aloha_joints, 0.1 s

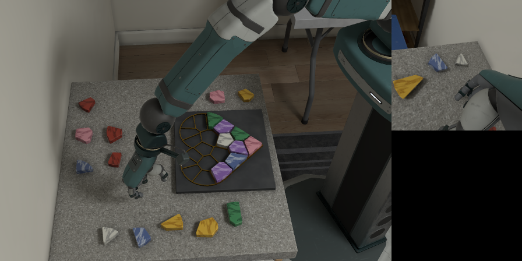R joints 0 61 77 24 -8, 672 5 59, -34 -9 -94, 93 11 -35, 36, tips 15 11 124, 15 81 125, 6 44 74. Torso joints 787. Base. Camera 830 651 1063, -25 -59 -77, -92 39 0
[0.008, 1.067, 1.351, 0.427, -0.146, 0.37, 0.015, 0.011, 0.124, 0.015, 0.081, 0.125, 0.006, 0.044, 0.074, 0.787, 0.000, 0.000, 0.000]

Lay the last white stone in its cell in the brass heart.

[-0.035, 1.213, 1.058, 0.544, 0.112, 0.37, 0.015, 0.011, 0.124, 0.015, 0.082, 0.125, 0.006, 0.043, 0.073, 0.787, 0.000, 0.000, 0.000]
